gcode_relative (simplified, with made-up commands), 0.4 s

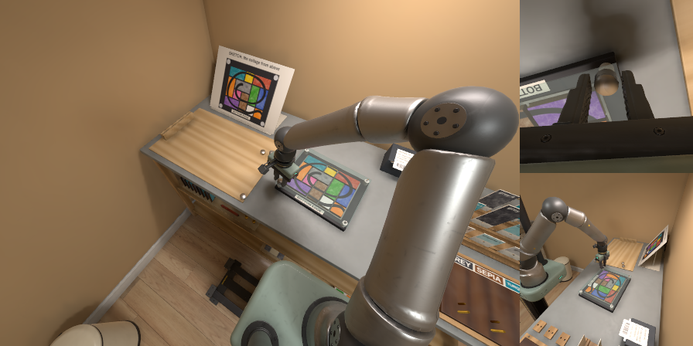R 380 333 57, 0 0 -100, 29 96 0, 31. Base. Camera -6 188 690, 49 30 -82, 53 -85 0

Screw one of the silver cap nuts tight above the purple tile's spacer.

G91 G1 X0.7 Y0.1 Z-0.4 A-0.1 B0.0 C14.0 S3.5
